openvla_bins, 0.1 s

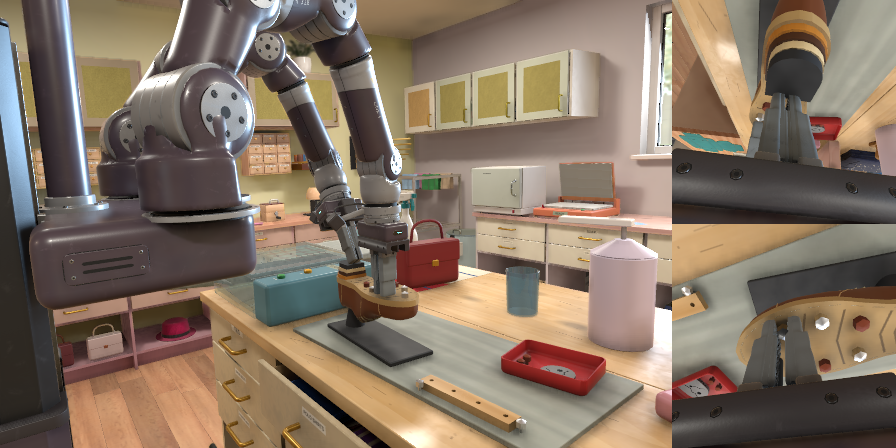R 88 116 839, 6 99 15, -47 -10 87, 10. L 38 68 966, 28 91 -32, 88 -11 46, 2. Base. Camera 1178, -5 -99 -14

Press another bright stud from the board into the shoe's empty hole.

128 128 128 128 128 128 60 128 128 128 128 128 128 17 128 128 128
